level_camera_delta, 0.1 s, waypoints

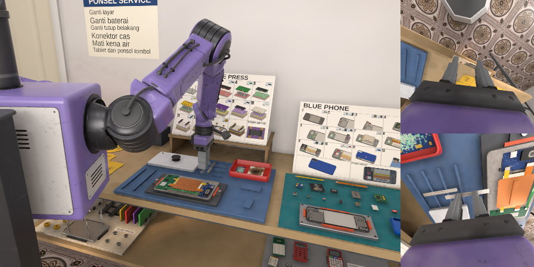R 18 460 1009, 0 100 1, -32 1 -95, 27. L -452 386 852, 0 100 0, -100 0 2, 40. Camera 527, 0 32 95, 100 -1 0

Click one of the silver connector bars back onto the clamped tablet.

R494503391499500501473 L501501501500500500500
